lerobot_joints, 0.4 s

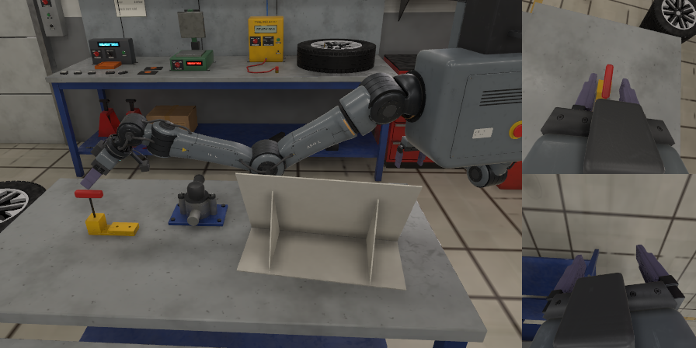R joints 15 -3 -8 91 -3 -100 11, 527 -170 794, 9 1 -100, 0 -100 -1, 94. L joints 16 53 77 58 -1 -68 -7, 170 1021 1040, 17 69 -71, 97 -23 1, 44. Torso joints 411. Base. Camera -866 709 1554, 87 -14 -47, -17 -98 -2
{"right_j1.pos": 14.7, "right_j2.pos": -2.6, "right_j3.pos": -7.7, "right_j4.pos": 90.8, "right_j5.pos": -3.0, "right_j6.pos": -100.3, "right_j7.pos": 11.0, "right_grip.pos": 100, "left_j1.pos": 15.8, "left_j2.pos": 52.6, "left_j3.pos": 77.0, "left_j4.pos": 58.2, "left_j5.pos": -1.0, "left_j6.pos": -67.6, "left_j7.pos": -6.6, "left_grip.pos": 46, "t1.pos": 410.9, "forward.pos": 0.0, "left.pos": 0.0, "turn_left.pos": 0.0}

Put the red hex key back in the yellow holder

{"right_j1.pos": 14.7, "right_j2.pos": -2.6, "right_j3.pos": -7.7, "right_j4.pos": 90.8, "right_j5.pos": -3.0, "right_j6.pos": -100.3, "right_j7.pos": 11.0, "right_grip.pos": 100, "left_j1.pos": 15.9, "left_j2.pos": 52.4, "left_j3.pos": 77.0, "left_j4.pos": 62.2, "left_j5.pos": -1.0, "left_j6.pos": -71.6, "left_j7.pos": -6.6, "left_grip.pos": 46, "t1.pos": 410.9, "forward.pos": 0.0, "left.pos": 0.0, "turn_left.pos": 0.0}
